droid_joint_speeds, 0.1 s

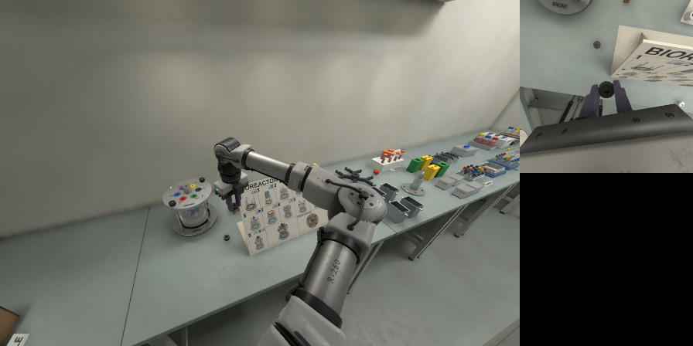R joints 64 100 -84 103 -79 95 15, 722 -101 244, -1 0 -100, 42 -91 0, 25. Torso joints 690. Base. Camera 253 -30 700, 78 -28 -56, -34 -94 0

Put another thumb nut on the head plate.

[-0.81, 0.10, -0.03, -0.93, 0.04, 0.17, -0.68, 1.00, 0.000, 0.000, 0.000, 0.00]
